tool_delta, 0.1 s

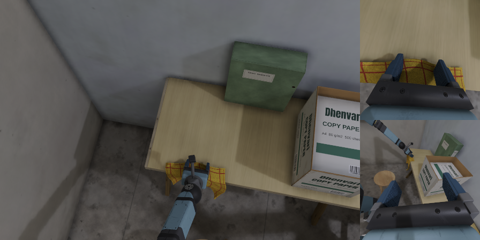R 661 1050 47, -82 26 51, 38 -40 83, 94. L 12 1434 362, 15 64 76, 98 0 -19, 70. Camera 1459, -4 93 36, 100 4 0

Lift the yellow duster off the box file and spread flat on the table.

R500500501500500500500 L488502492499499501500
